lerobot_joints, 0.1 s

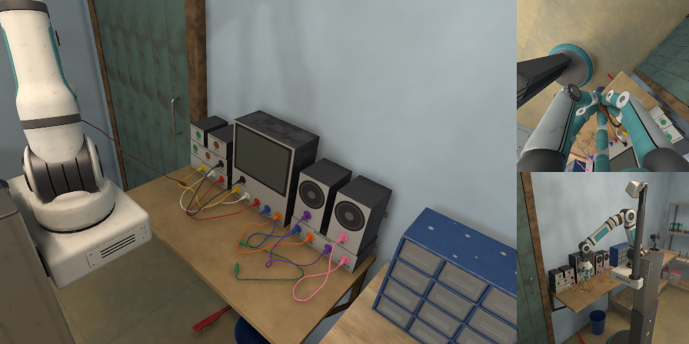R joints -72 13 112 0 55 87, 208 450 364, 1 0 -100, 97 -26 1, 15, tips 0 -16 143, 9 -4 146, 9 10 145, -11 13 145, -13 -5 146. Torso joints 894. Base. Camera -96 -623 853, 63 55 -55, 69 -72 7
{"j1.pos": -71.9, "j2.pos": 12.9, "j3.pos": 112.0, "j4.pos": -0.4, "j5.pos": 55.1, "j6.pos": 87.2, "grip.pos": 9, "thumb_x.pos": 0.0, "thumb_y.pos": -16.0, "thumb_z.pos": 143.0, "index_x.pos": 9.1, "index_y.pos": -3.5, "index_z.pos": 145.9, "middle_x.pos": 8.6, "middle_y.pos": 10.2, "middle_z.pos": 144.5, "ring_x.pos": -10.8, "ring_y.pos": 12.8, "ring_z.pos": 144.6, "little_x.pos": -12.9, "little_y.pos": -4.8, "little_z.pos": 146.2, "t1.pos": 893.5, "forward.pos": 0.0, "left.pos": 0.0, "turn_left.pos": 0.0}

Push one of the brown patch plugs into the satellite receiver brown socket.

{"j1.pos": -71.2, "j2.pos": 12.8, "j3.pos": 112.0, "j4.pos": -0.4, "j5.pos": 55.2, "j6.pos": 86.5, "grip.pos": 0, "thumb_x.pos": -0.5, "thumb_y.pos": -2.2, "thumb_z.pos": 134.5, "index_x.pos": -17.8, "index_y.pos": 3.7, "index_z.pos": 124.9, "middle_x.pos": -9.4, "middle_y.pos": -5.8, "middle_z.pos": 127.5, "ring_x.pos": 5.6, "ring_y.pos": -6.8, "ring_z.pos": 127.6, "little_x.pos": 15.1, "little_y.pos": 3.2, "little_z.pos": 124.2, "t1.pos": 893.6, "forward.pos": 0.1, "left.pos": 0.1, "turn_left.pos": 0.0}
